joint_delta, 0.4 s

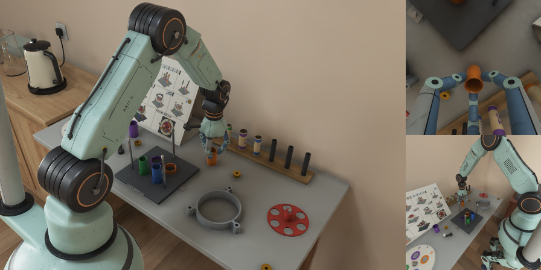R joints 0 34 102 0 37 -18, 490 0 57, 0 0 -100, 95 30 0, 31, tips 0 -23 147, 21 12 146, -20 12 147. Torso joints 280. Base. Camera -310 -558 847, 64 48 -59, 61 -79 1

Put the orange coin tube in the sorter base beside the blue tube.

R500469503500528501483t500511495i486493493m515491492
